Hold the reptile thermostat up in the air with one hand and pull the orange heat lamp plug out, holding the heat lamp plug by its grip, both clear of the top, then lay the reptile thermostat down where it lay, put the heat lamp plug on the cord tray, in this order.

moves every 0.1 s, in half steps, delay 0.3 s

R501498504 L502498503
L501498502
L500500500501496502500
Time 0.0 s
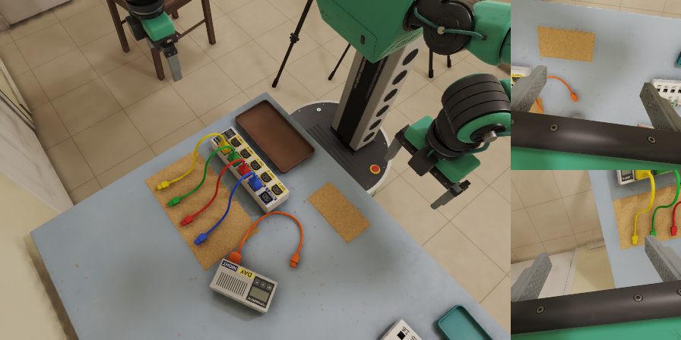C562 R446637392500600499556500417110e447593486 L572645324501600500556500417110e664590335

L498504494503488505500
L497508488506482508500
L495512482510474510500e505534489
L490516478513468513500e507546485
L485522471515462514500e506554484
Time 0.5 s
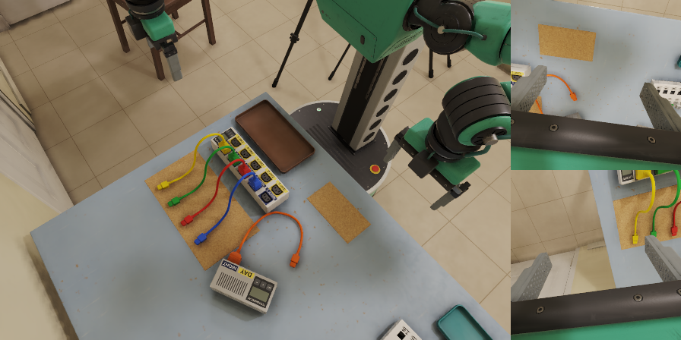C562 R446637393500600500556500417110e447593486 L571646323499600502561503421110e665591335

L481528469518458516500e503560483
L476534465523452516500e502566482
L470540463526448514500e491570477
L461546464528448512500e481576472
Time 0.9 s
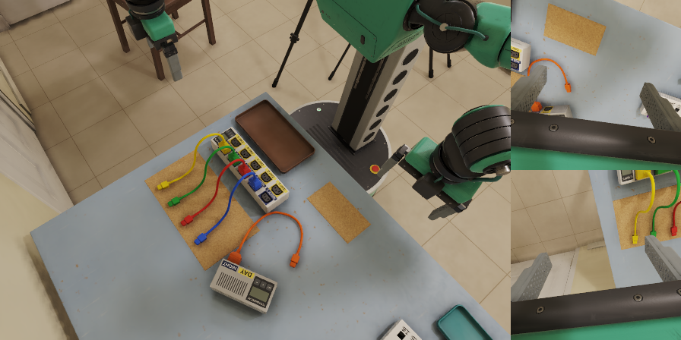C562 R446637392500600500556500417110e447593486 L568650317487599510577516439110e666602332

L449552465530446511500e474580469
L440556466533446509500e463576467
L433558469535446505500e454574468
Re501500494 L424558474536448502500e443568466
